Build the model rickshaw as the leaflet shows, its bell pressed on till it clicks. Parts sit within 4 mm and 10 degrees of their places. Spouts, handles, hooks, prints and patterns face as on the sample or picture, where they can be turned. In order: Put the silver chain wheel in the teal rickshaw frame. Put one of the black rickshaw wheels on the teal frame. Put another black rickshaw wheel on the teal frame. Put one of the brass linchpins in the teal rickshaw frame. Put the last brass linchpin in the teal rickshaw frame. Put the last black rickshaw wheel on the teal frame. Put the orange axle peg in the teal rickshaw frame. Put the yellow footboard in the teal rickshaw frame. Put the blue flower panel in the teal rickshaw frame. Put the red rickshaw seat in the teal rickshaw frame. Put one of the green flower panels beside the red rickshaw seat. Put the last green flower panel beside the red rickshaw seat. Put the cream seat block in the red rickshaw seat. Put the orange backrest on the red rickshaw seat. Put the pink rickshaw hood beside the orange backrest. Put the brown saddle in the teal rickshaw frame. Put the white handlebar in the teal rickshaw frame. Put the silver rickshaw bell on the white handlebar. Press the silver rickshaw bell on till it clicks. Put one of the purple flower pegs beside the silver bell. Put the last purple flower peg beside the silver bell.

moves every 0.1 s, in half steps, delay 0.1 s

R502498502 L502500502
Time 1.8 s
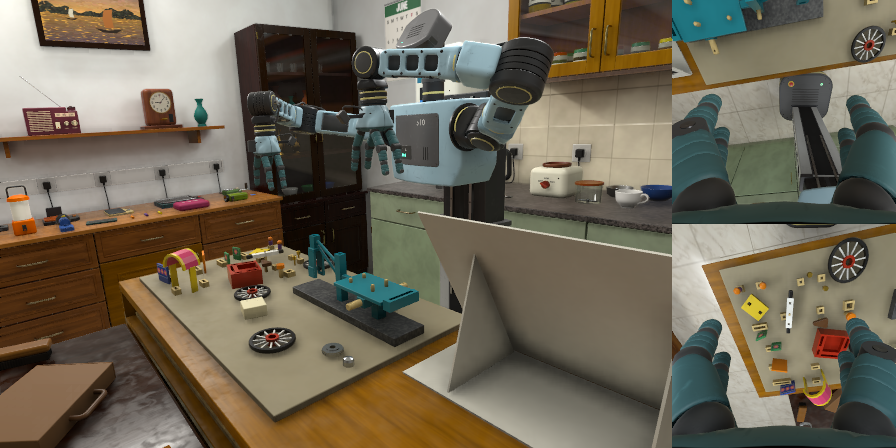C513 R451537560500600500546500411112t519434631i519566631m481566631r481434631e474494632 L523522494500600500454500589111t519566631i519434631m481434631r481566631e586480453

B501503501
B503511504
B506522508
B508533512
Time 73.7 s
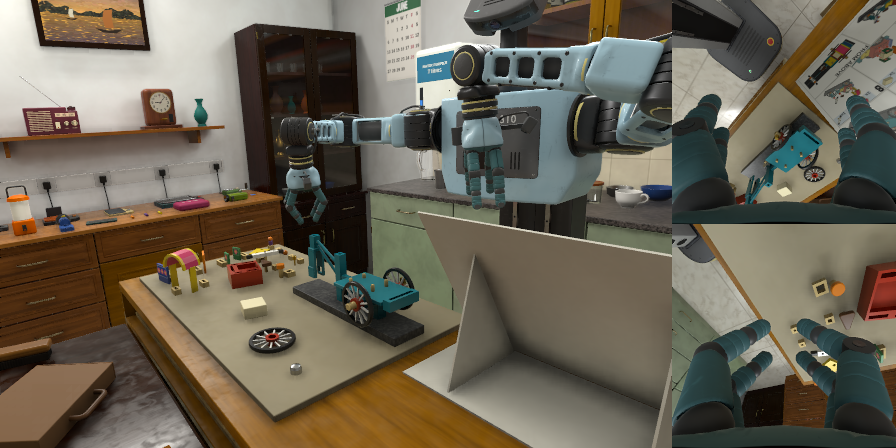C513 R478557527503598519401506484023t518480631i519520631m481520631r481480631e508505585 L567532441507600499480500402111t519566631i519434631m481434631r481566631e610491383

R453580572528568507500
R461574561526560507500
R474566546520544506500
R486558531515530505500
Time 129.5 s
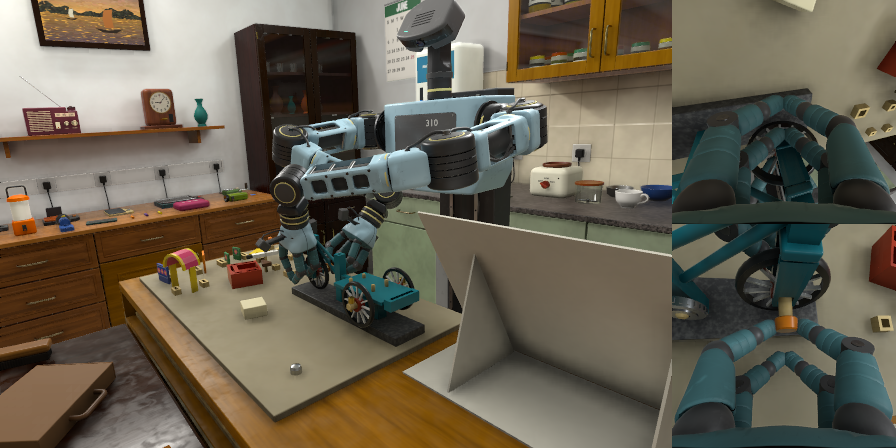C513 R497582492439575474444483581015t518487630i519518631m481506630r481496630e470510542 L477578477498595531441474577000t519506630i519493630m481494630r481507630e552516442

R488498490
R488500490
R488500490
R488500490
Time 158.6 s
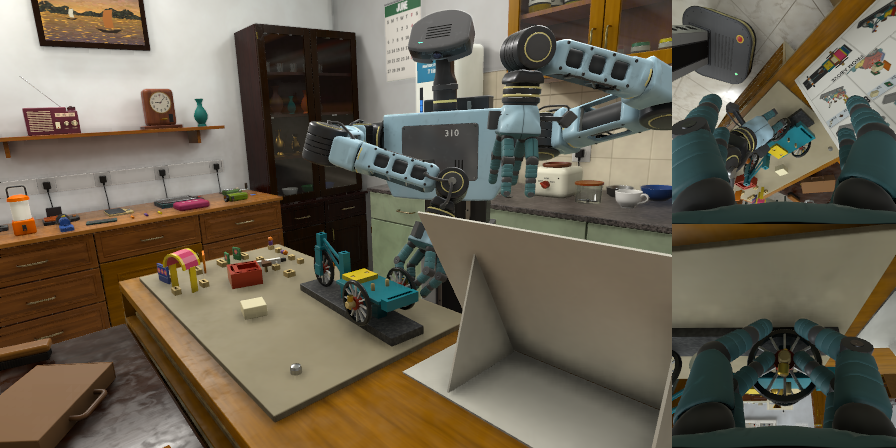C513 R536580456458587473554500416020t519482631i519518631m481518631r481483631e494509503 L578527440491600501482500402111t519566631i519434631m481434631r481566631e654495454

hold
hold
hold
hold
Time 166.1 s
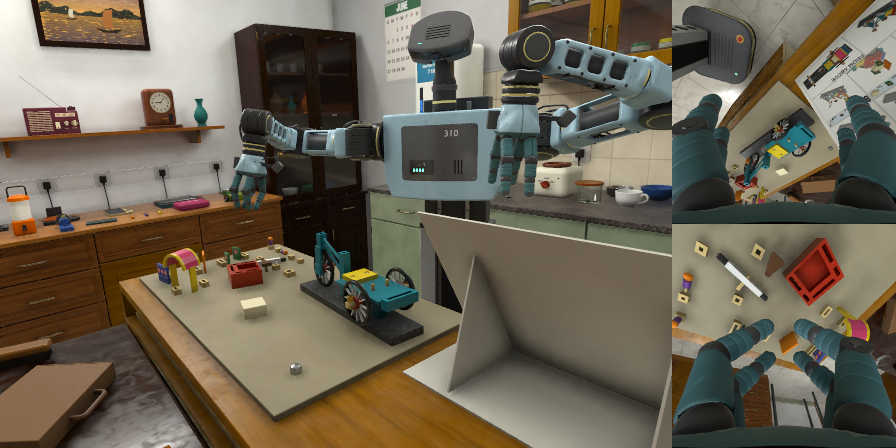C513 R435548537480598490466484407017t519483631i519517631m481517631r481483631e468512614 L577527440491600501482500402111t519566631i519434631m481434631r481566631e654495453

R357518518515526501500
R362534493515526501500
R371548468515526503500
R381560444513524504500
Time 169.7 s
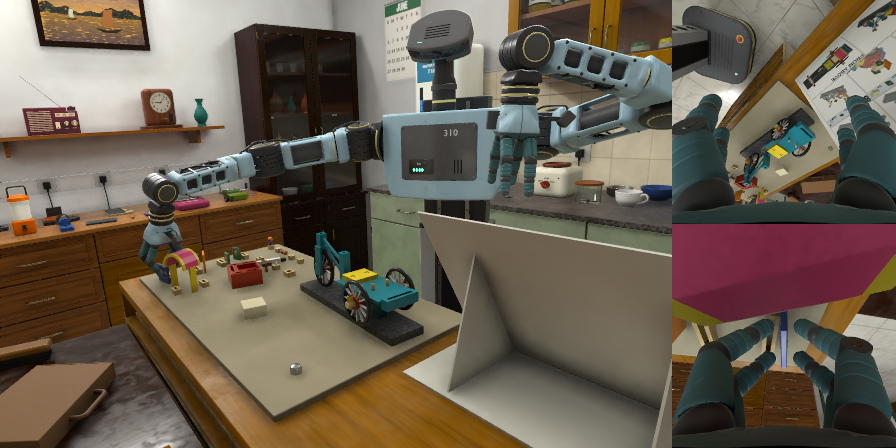C513 R381584520481597518433500426017t519483631i519517631m481517631r481483631e451520558 L577527440492600501482500402111t519566631i519434631m481434631r481566631e654495454

Rt500504500i500496500m500496500r500504500
Rt500504500i500496500m500496500r500504500
Rt500504500i500496500m500496500r500504500
Rt500504500i500496500m500496500r500504500
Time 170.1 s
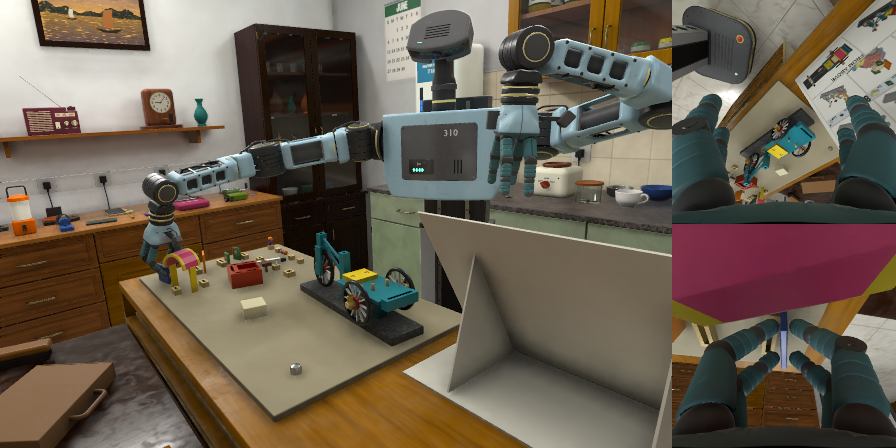C513 R381584520481597518433500426007t519489631i519512631m481512631r481488631e451520558 L577527440492600501482500402111t519566631i519434631m481434631r481566631e654495454

Rt500504500i500496500m500496500r500504500
Rt500499500i500501500m500495500r500505500
Rt500503499i500495498m500495498r500505498
Rt500509496i500485493m500486493r500514493
Rt500515492i500476487m500478487r500522487
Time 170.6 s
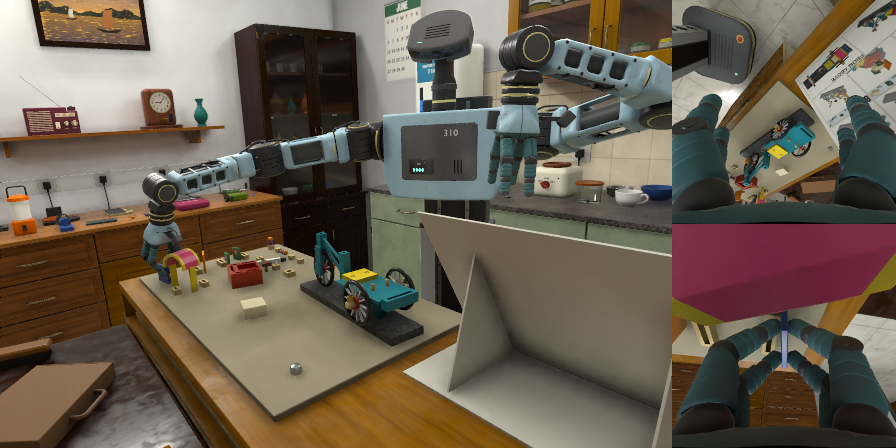C513 R381584520481597518433500426003t519491631i519510631m481510631r481491631e451520558 L577527440492600501482500402111t519566631i519434631m481434631r481566631e654495454

Rt500516492i500476487m500476486r500523486
Rt500515492i500477487
Rm500477487
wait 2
R504478501
R506454501500498500500e495476505
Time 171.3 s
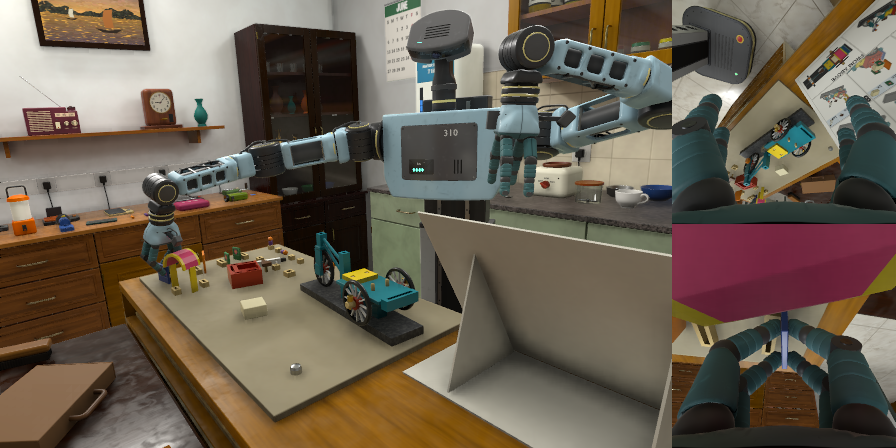C513 R381584520481597518433500426000t519493630i519509630m481508631r481492630e451520558 L577527440492600501482500402111t519566631i519434631m481434631r481566631e654495454

R510422498500492498500
R515400495500486498500
R521382492499480496500
R530372486499476496500
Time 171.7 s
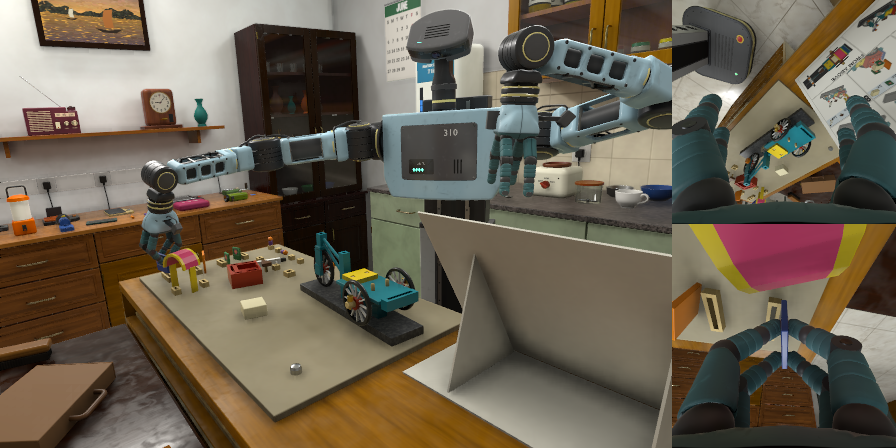C513 R382574519481597517436500423000t519493630i519509630m481508631r481492630e451515561 L577527440492600501482500402111t519566631i519434631m481434631r481566631e654495454

R550376474499472496500
R571392459499472496500
R595422445499472496500
R611452433499472496500
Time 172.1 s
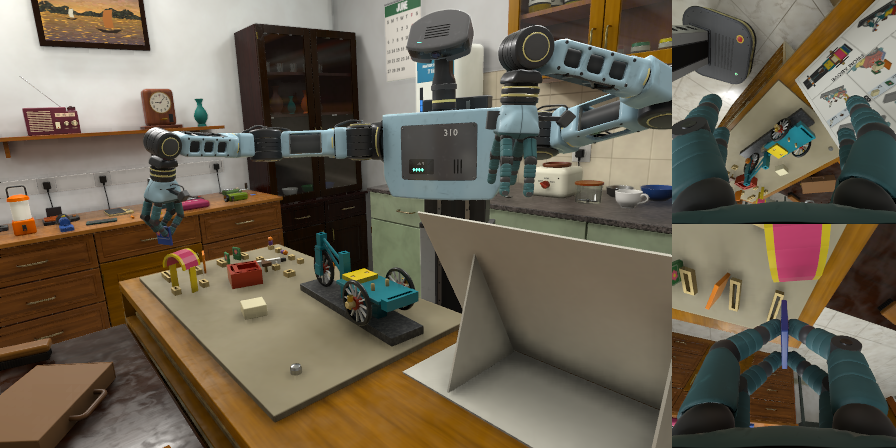C513 R389555515480597513447501415000t519493630i519509630m481508631r481492630e450510565 L577527440492600501482500402111t519566631i519434631m481434631r481566631e654495454

R623476429500472498500
R628492426499472496500e501496496
R630498425499472496500
R630500425499472496500
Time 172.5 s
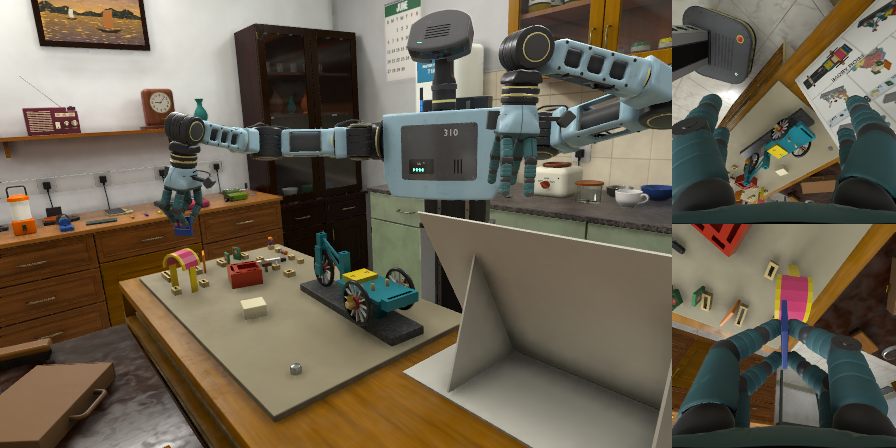C513 R407549504479597510461501408000t519493630i519509630m481508631r481492630e450509567 L577527440492600501482500402111t519566631i519434631m481434631r481566631e654495454

R630500425499472496500
R630500423499472496500
R630500423499470496500
R630500423500470498500e508494437
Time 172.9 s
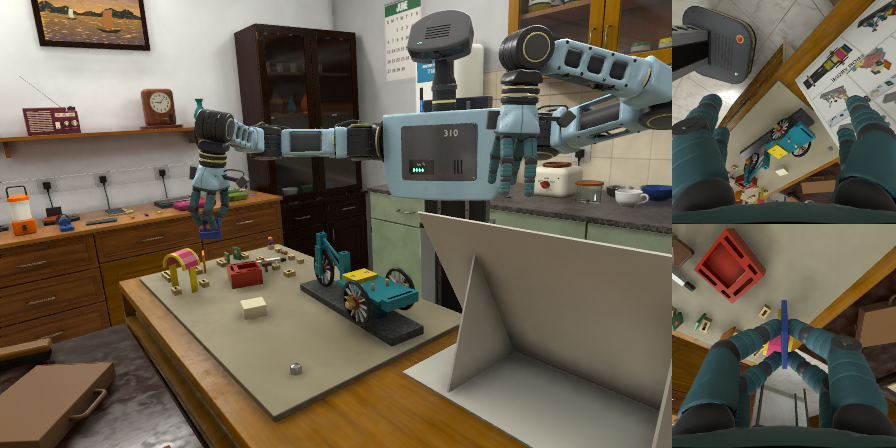C513 R427549492479598506476501403000t519493630i519509630m481508631r481492630e450509563 L577527440492600501482500402111t519566631i519434631m481434631r481566631e654495454

R630500423498470498500
R630500423498472498500
R630500425498472498500
R628500426498472498500
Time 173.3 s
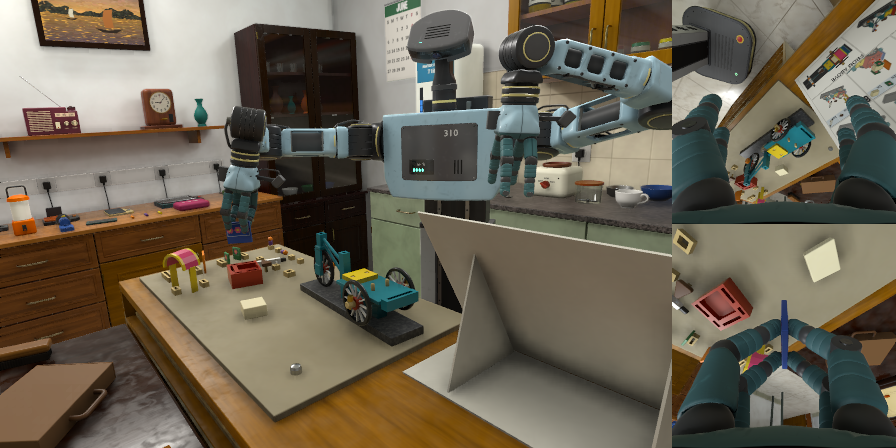C513 R447549479479598502492501400000t519493630i519509630m481508631r481492630e452508553 L577527440492600501482500402111t519566631i519434631m481434631r481566631e654495454

R628500426498472498500e532492412
R628500426498472500500
R628498426498472500500
R626498426498470500500
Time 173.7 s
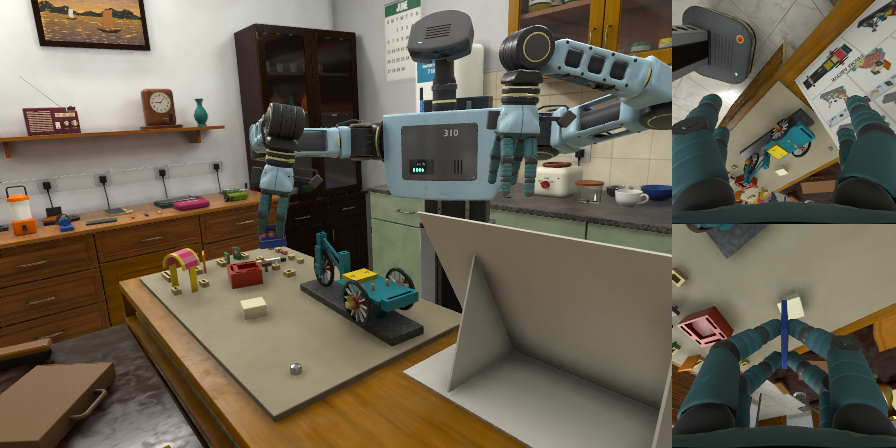C513 R467549467479598499508500400000t519493630i519509630m481508631r481492630e456507540 L577527440492600501482500402111t519566631i519434631m481434631r481566631e654495454

R626498426498470500500
R626498426498472500500
R626498428498472500500e576494412
R626500428498472502500e585490416
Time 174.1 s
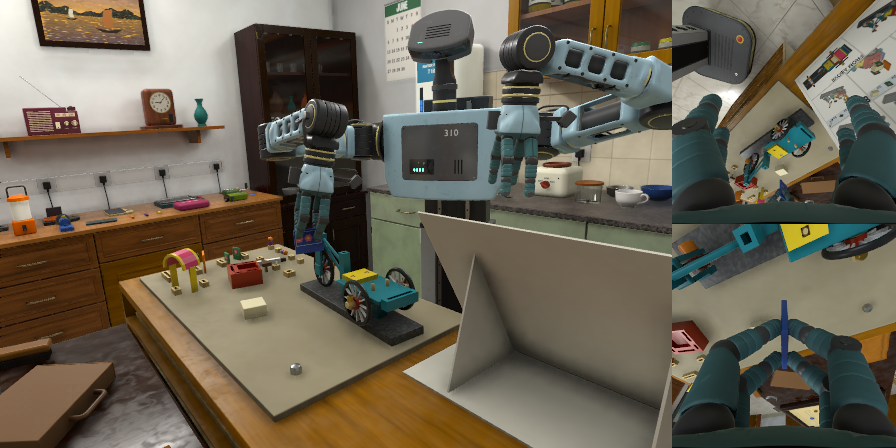C513 R488549454478598495523500403000t519493630i519509630m481508631r481492630e465507525 L577527440492600501482500402111t519566631i519434631m481434631r481566631e654495454

R626500428498470502500e594486420
R625502429498472502500t500513493m500477486
R621506429496472503500
R612516435496474503500
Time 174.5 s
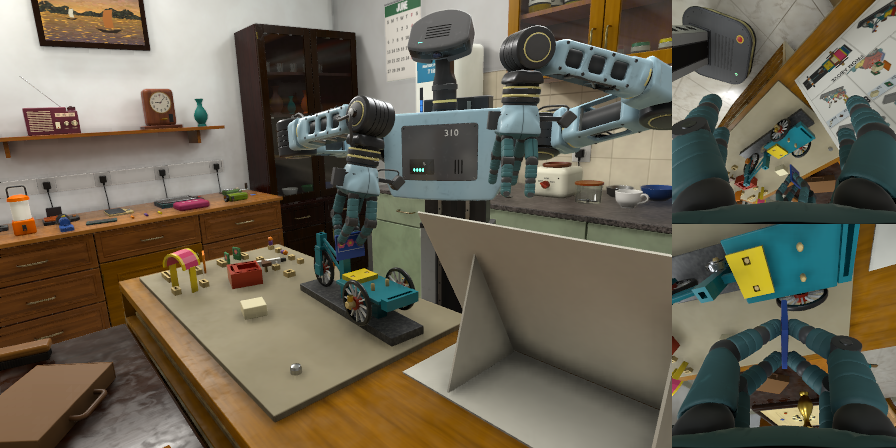C513 R508549442478597492538501408000t519493630i519509630m481508630r481492630e480505511 L578527440492600501482500402111t519566631i519434631m481434631r481566631e654495454

R592534447496476503500
R568552460498478502500
R540560478498484500500
R518556488498490500500
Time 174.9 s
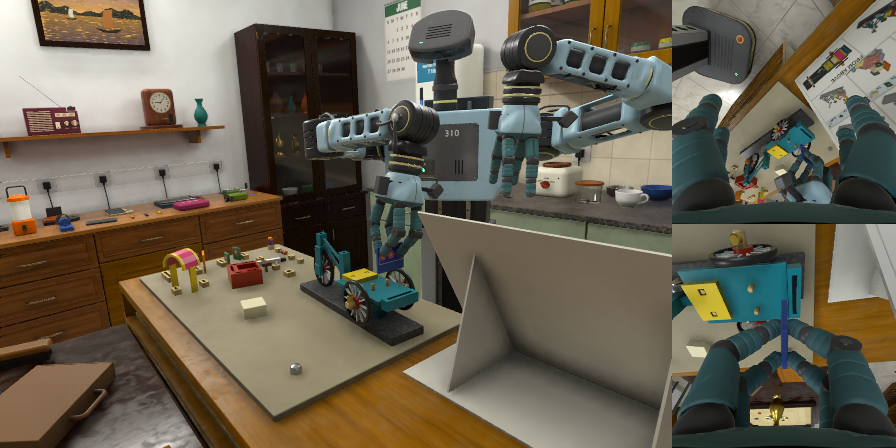C513 R524554432478597489551501414000t519492630i519508630m481508630r481492630e495507503 L578527440491600501482500402111t519566631i519434631m481434631r481566631e654495454

R505540497
hold
hold
hold
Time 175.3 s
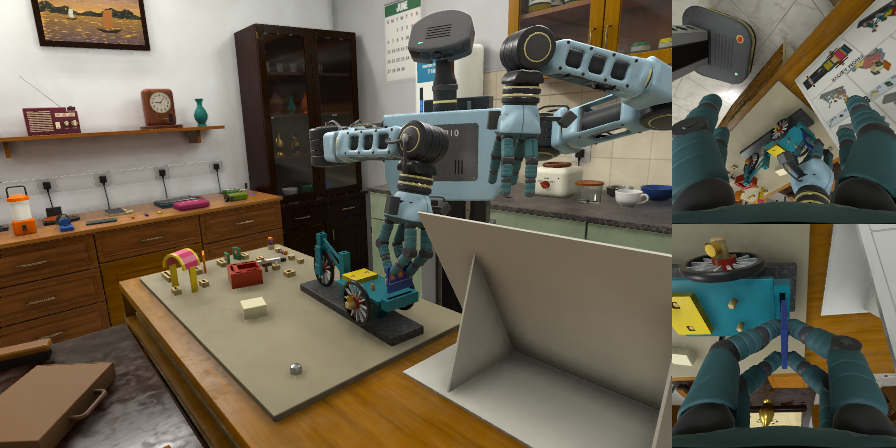C513 R527561430478597487554501416000t519492630i519508630m481508630r481492630e498510502 L578527440492600501482500402111t519566631i519434631m481434631r481566631e654495454

hold
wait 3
R497500505
R495500505
hold
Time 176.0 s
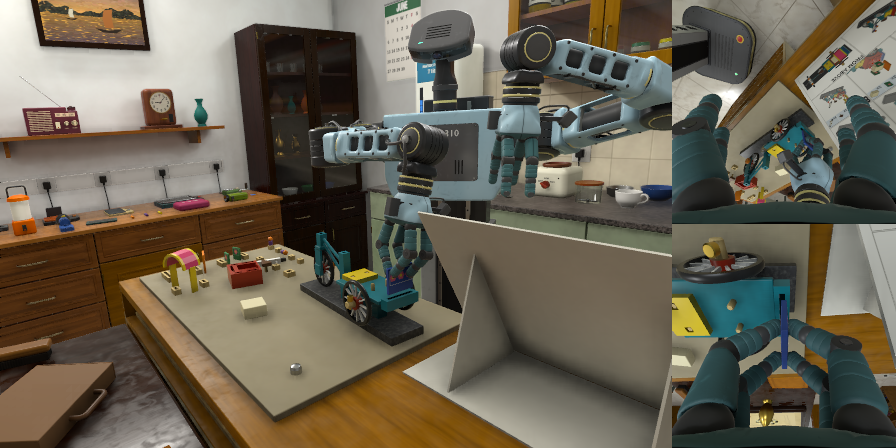C513 R527562430478597487554501416000t519492630i519508630m481508630r481492630e497511502 L578527440491600501482500402111t519566631i519434631m481434631r481566631e654495454

hold
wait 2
R501502506498498500500
R502506508496498503500
R502510508
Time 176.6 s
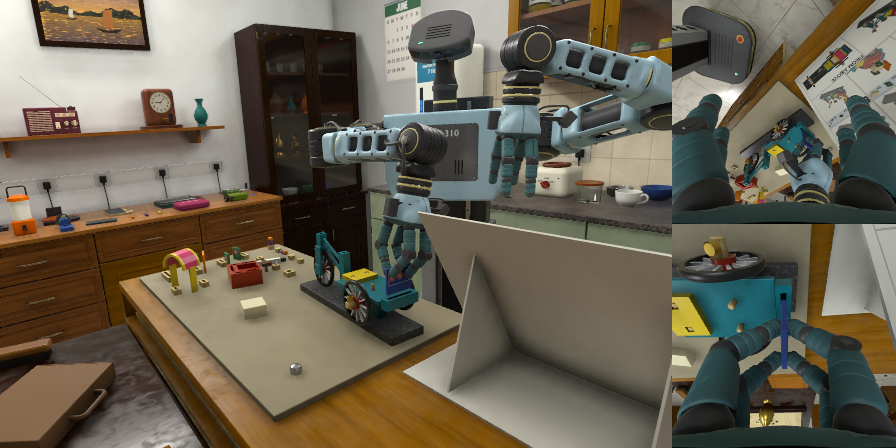C513 R526562430478597487554501416000t519492630i519508630m481508630r481492630e497511502 L578527440491600501482500402111t519566631i519434631m481434631r481566631e654495454

R499512506
R501512504
R501512504
R501512504
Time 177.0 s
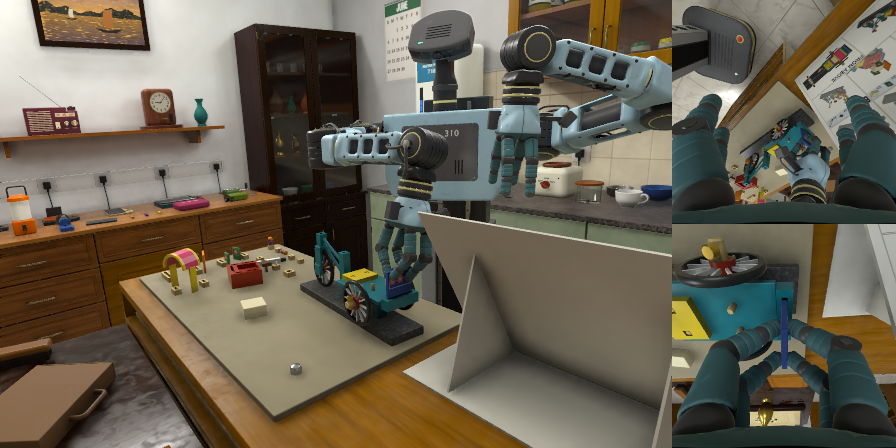C513 R526564431477596485555500416000t519492630i519508630m481508630r481492630e496512503 L578527440491600501482500402111t519566631i519434631m481434631r481566631e654495454

R499512504
R499512504
R498512502
R498510502
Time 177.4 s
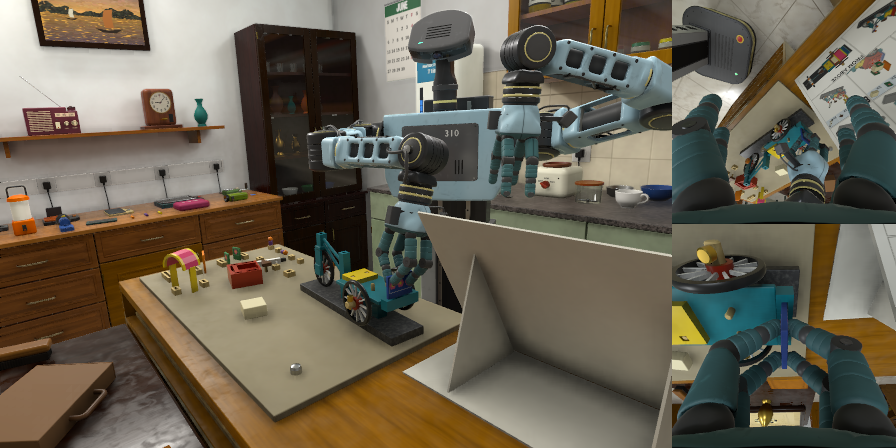C513 R527566431477596485555500416000t519492630i519508630m481508630r481492630e496513503 L578527440491600501482500402111t519566631i519434631m481434631r481566631e654495454

hold
hold
Rt500513494r500523486
hold
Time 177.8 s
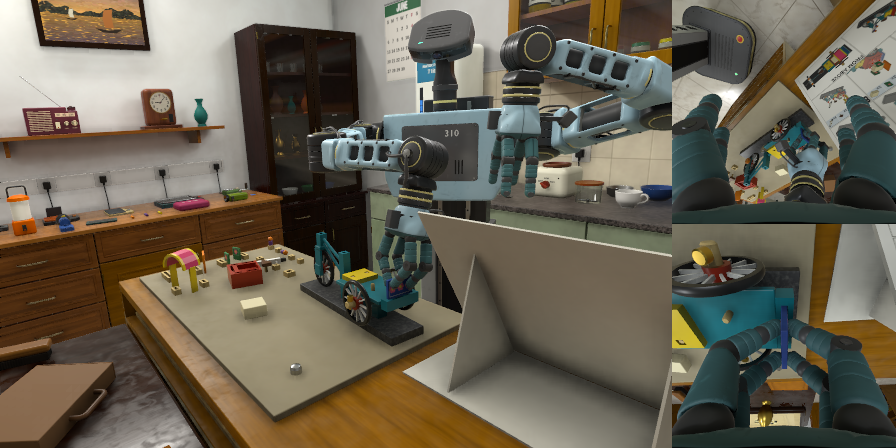C513 R527567431477596485555500416000t519492630i519508630m481508630r481492630e496513503 L578527440491600501482500402111t519566631i519434631m481434631r481566631e654495454

hold
Rt500509496i500483492m500483491r500517491
Rt500503499i500495498m500495498r500505498
Rt500499500i500501500m500501500r500499500
Rt500497500i500503500m500503500r500497500
Rt500495500i500505500m500505500r500494500
Rt500494500i500506500m500506500r500493500
Rr500495500
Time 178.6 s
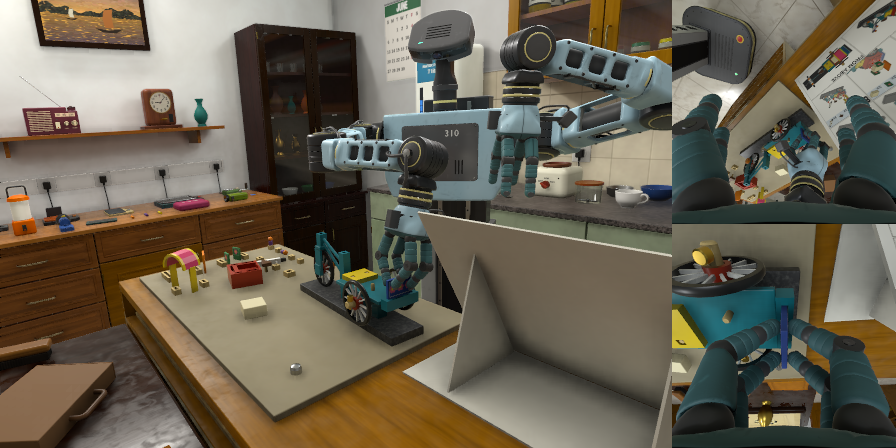C513 R527567431477596485555500416006t519489630i519512631m481512631r481489631e496513503 L578527440491600501482500402111t519566631i519434631m481434631r481566631e654495454

hold
Ri500501500m500501500
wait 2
R501478506
R502456508t500493500i500507500m500507500r500493500e498474502
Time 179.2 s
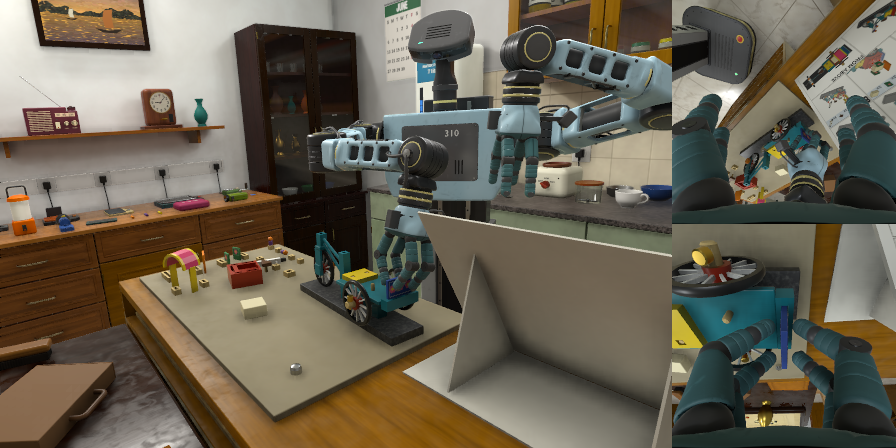C513 R527567431477596485555500416016t519484630i519516631m481516631r481484631e496513503 L578527440491600501482500402111t519566631i519434631m481434631r481566631e654495454

R497428515500502498500t500481500i500519500m500519500r500481500
R483416526501502496500t500470500i500529500m500529500r500470500
R455424550501504494500t500467500i500534500m500534500r500465500
R426446570503506493500t500476500
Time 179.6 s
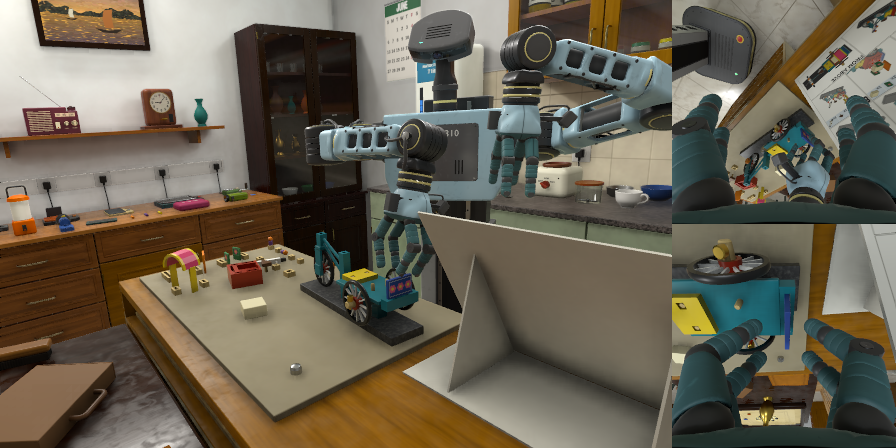C513 R526558433478596485555500416048t519467631i519531631m481531631r481469631e494509503 L578527440491600501482500402111t519566631i519434631m481434631r481566631e654495454

R405468588503506493500r500485499
R395484596505506493500e390500575
R391494599505506493500e391504589
R392498601505506493500e401506595
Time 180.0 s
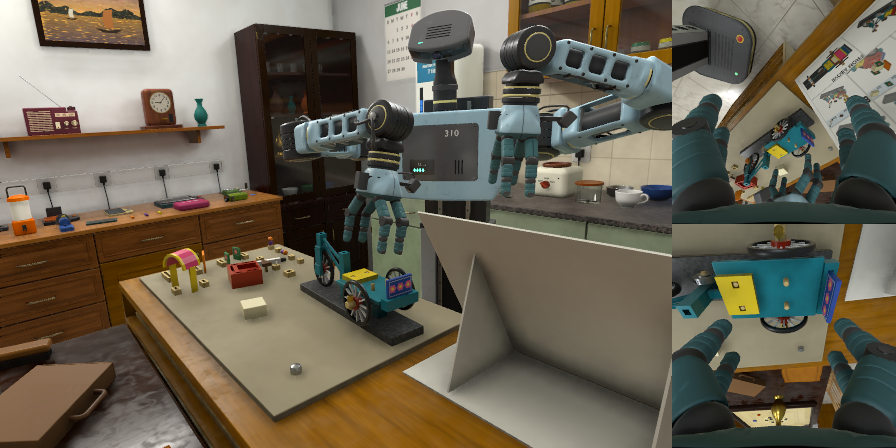C513 R513551444481597486552498415095t519444631i519555631m481555631r481444631e478507513 L577527440491600501482500402111t519566631i519434631m481434631r481566631e654495454

R392500601505506493500i500501500m500501500e407510606
R392502601507506493500e418512610
R390502601507508493500e429510614
R390502601507508493500
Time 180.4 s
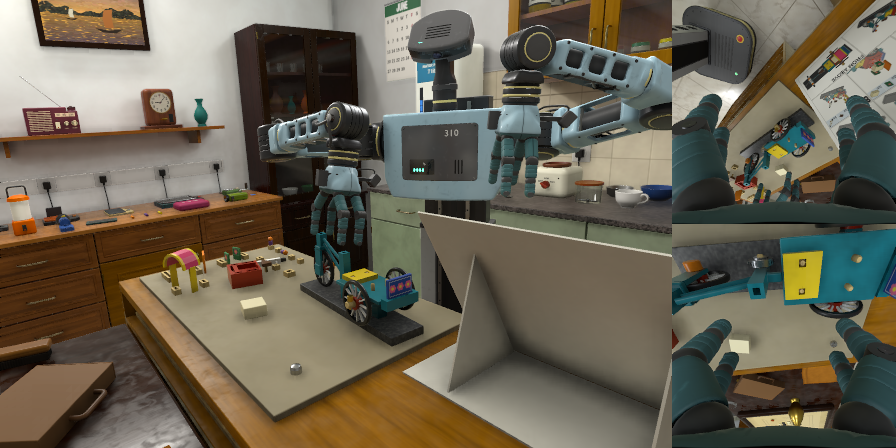C513 R496551460485598488550497413097t519443631i519556631m481556631r481444631e462508529 L578527440491600501482500402111t519566631i519434631m481434631r481566631e654495454

R392502601507508493500
R392502601
R392502601505506495500
R392500601505506495500
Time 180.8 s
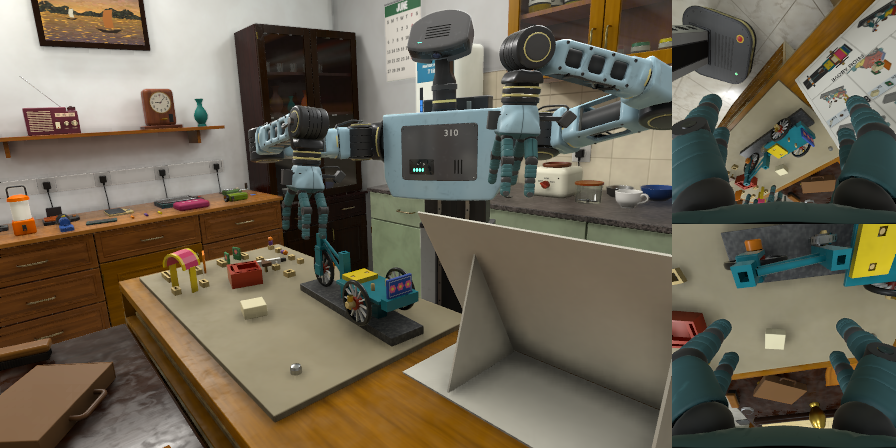C513 R479551475489599491546497411097t519443631i519557631m481557631r481444631e453510549 L577527440491600501482500402111t519566631i519434631m481434631r481566631e654495454

R392500601507506493500
R392500601507506493500
R393502601507506493500
R393504599505508495500
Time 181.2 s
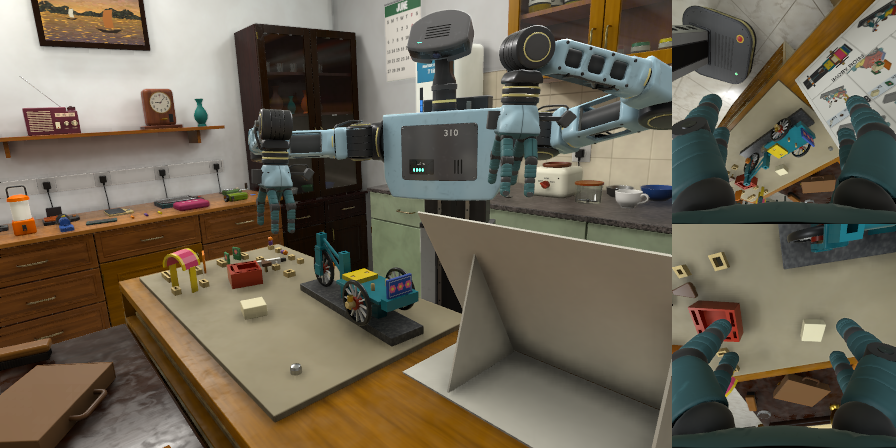C513 R462551491493600494543497410097t519443631i519557631m481557631r481444631e450511568 L577527440491600501482500402111t519566631i519434631m481434631r481566631e654495454

R397516598505508495500
R402534591505506495500
R421562575505506495500
R441586554505506495500
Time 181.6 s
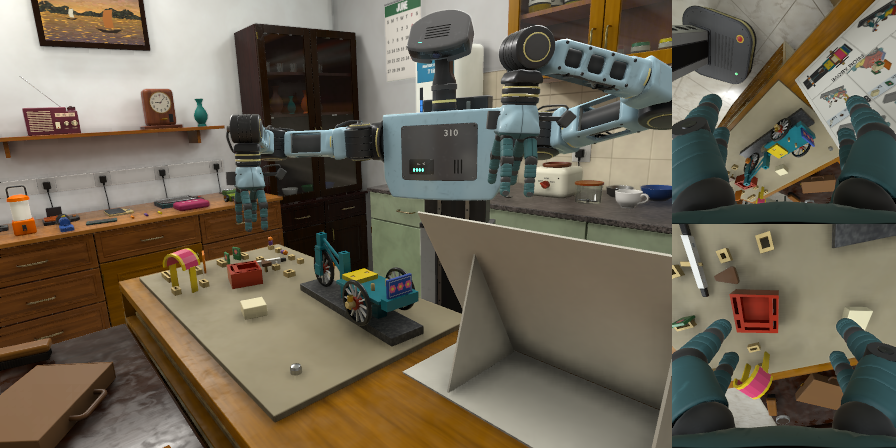C513 R445554506496600496540498408097t519443631i519557631m481557631r481444631e452511584 L577527440491600501482500402111t519566631i519434631m481434631r481566631e654495454

R464596536505506495500
R480594520
R492580512
R497564507502502500500
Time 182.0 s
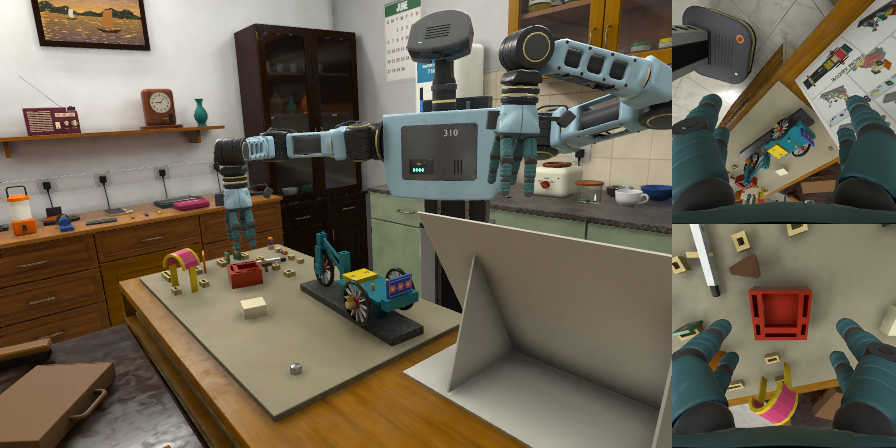C513 R437568513500600499537499407097t519443631i519557631m481557631r481444631e454513589 L577527440492600501482500402111t519566631i519434631m481434631r481566631e654495454

R501540504
hold
hold
hold
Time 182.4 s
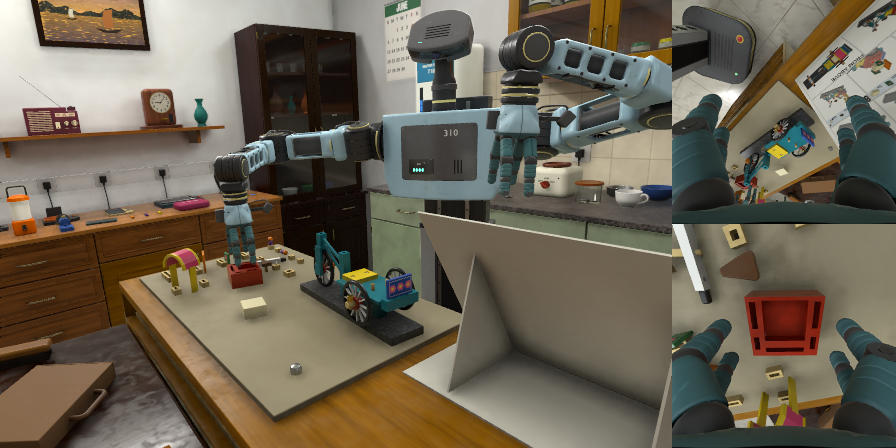C513 R436576514500600500536500407097t519443631i519557631m481557631r481444631e453514589 L577527440492600501482500402111t519566631i519434631m481434631r481566631e654495454

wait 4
R504498499
hold
hold
hold
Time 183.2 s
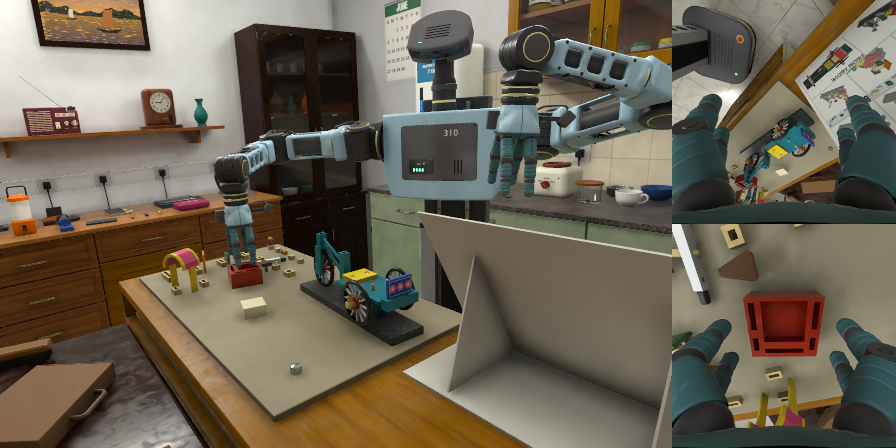C513 R436577514500600500536500407097t519443631i519557631m481557631r481444631e453514588 L577527440492600501482500402111t519566631i519434631m481434631r481566631e654495453

hold
R502512502
R504524501
R504534501
R502534502
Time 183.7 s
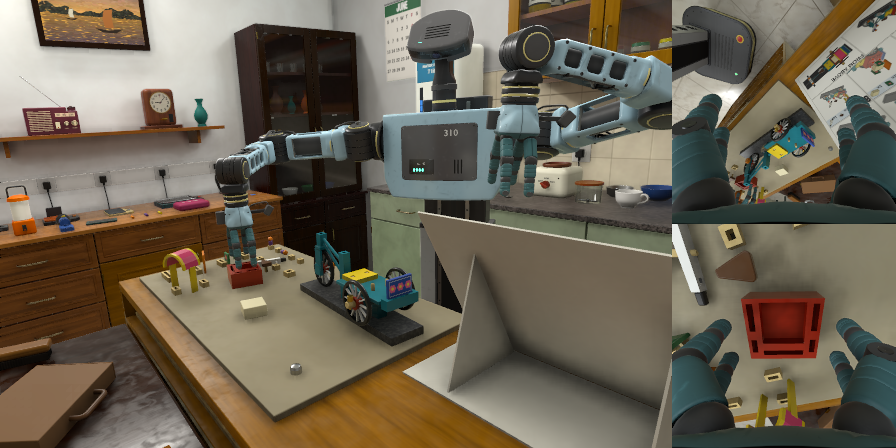C513 R437578514500600500536500407097t519443631i519557631m481557631r481444631e453514588 L577527440492600501482500402111t519566631i519434631m481434631r481566631e654495454

R502530502
R502522502
R502512502
hold
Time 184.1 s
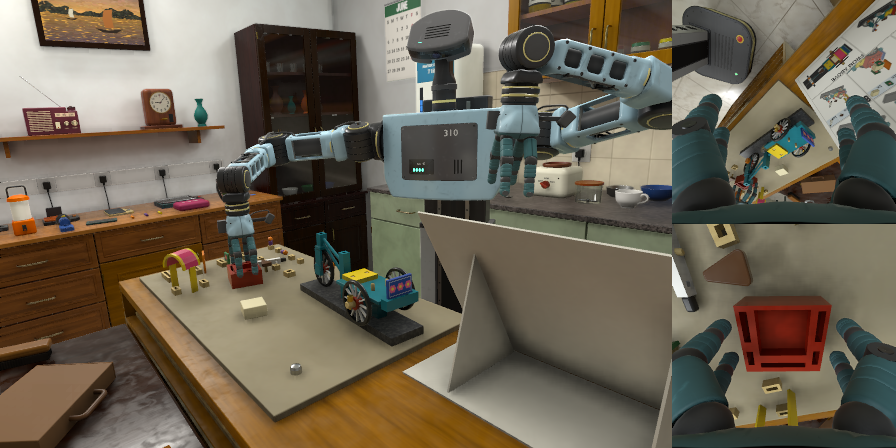C513 R437583514500600500536500407097t519443631i519557631m481557631r481444631e453515588 L577527440492600501482500402111t519566631i519434631m481434631r481566631e654495454

hold
R500500502t500505500i500495500m500495500r500505500
hold
Rt500505500i500495500r500505500
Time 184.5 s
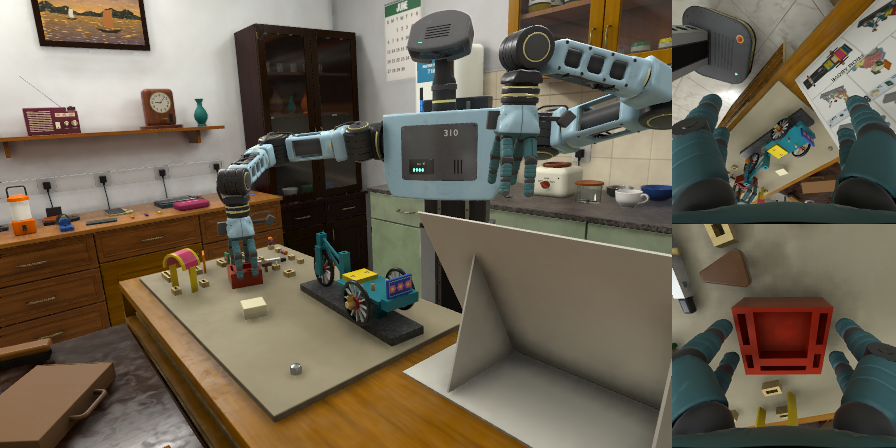C513 R437584514500600500536500407093t519446631i519555631m481555631r481445631e453515588 L577527440492600501482500402111t519566631i519434631m481434631r481566631e654495454

Rt500505500i500495500m500495500r500506500
Rt500505500i500495500m500495500r500506500
Rt500505500i500495500m500495500r500506500
Rt500501500i500499500m500499500r500501500
Rt500507501i500489501m500490501r500511501
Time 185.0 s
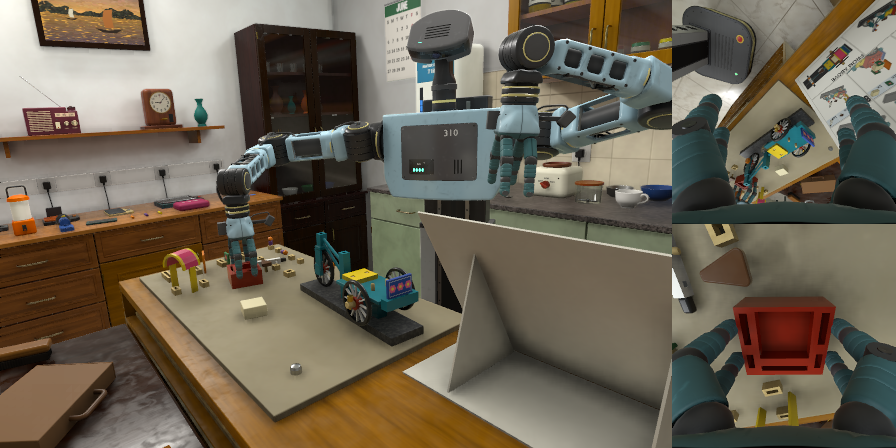C513 R437584514500600500536500407081t519452631i519549631m481549631r481452631e453515588 L577527440492600501482500402111t519566631i519434631m481434631r481566631e654495454

Rt500514500i500478500m500479500r500521500
Rt500519499i500471498m500471498r500529498
Ri500471498
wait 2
R504476499
R507454496500496500500
R518430488500484500500
R530414478500472500500
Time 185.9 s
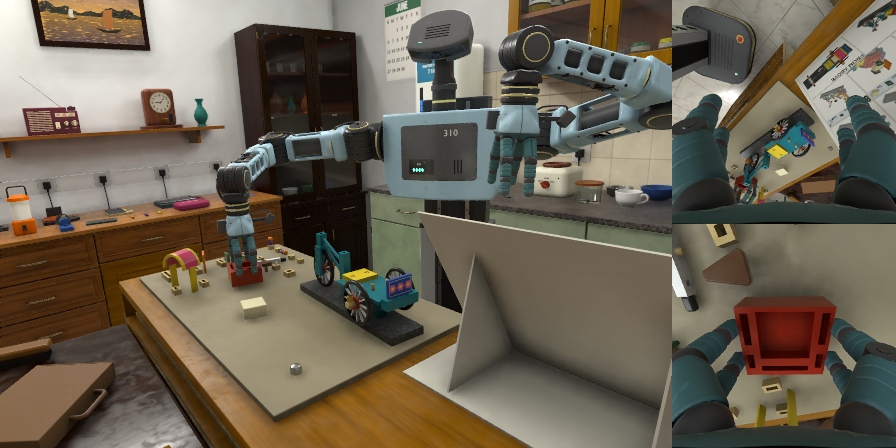C513 R437582514500600500537500407079t519453631i519549631m481549631r481453631e453515588 L577527440492600501482500402111t519566631i519434631m481434631r481566631e654495454

R544402465500460500500
R551396457500454500500e491486463 Le498502498
R556394454500452500500e489484455
R556394454500450500500e490480447
